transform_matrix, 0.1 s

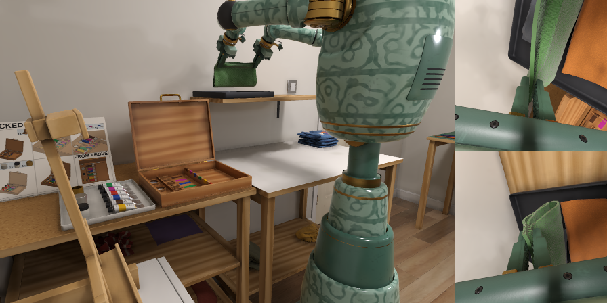R 683 -72 507, 67 -2 -74, -74 2 -67, 8. L 685 148 503, 67 -1 -75, -75 2 -67, 8. Base. Camera -503 926 397, 80 -55 -23, -57 -82 0
right matrix: -0.024 -0.742 0.670 0.683 -1.000 0.017 -0.017 -0.072 0.001 -0.670 -0.742 0.507; gripper: 0.008
left matrix: -0.024 -0.746 0.665 0.685 -1.000 0.025 -0.009 0.148 -0.010 -0.665 -0.747 0.503; gripper: 0.008
base: 0.000 0.000 0.000

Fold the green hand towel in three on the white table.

right matrix: -0.025 -0.741 0.671 0.683 -1.000 0.017 -0.018 -0.073 0.002 -0.671 -0.742 0.507; gripper: 0.006
left matrix: -0.023 -0.745 0.667 0.685 -1.000 0.024 -0.008 0.148 -0.010 -0.667 -0.745 0.503; gripper: 0.007
